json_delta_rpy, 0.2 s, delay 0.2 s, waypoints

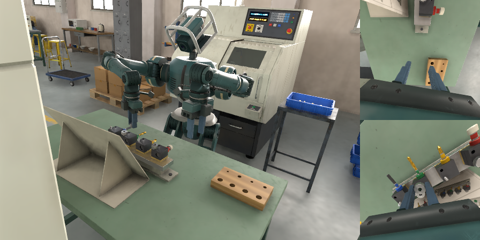R 504 -80 157, -1 0 -100, 51 86 -1, 27. L 603 253 245, 0 0 -100, -93 36 0, 46. Base. Camera 1327 496 631, -84 -35 -41, -41 91 6

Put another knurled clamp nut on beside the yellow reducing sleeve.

{"right": {"position": {"x": 45.9, "y": 61.3, "z": -0.4}, "rotation": {"roll": 0.1, "pitch": -0.8, "yaw": 19.6}, "grip": 0.12}, "left": {"position": {"x": -0.3, "y": -0.2, "z": -0.4}, "rotation": {"roll": -0.3, "pitch": -0.3, "yaw": 0.2}}, "base": {"forward": 0.2, "left": 0.2, "turn_left": 0.0}}
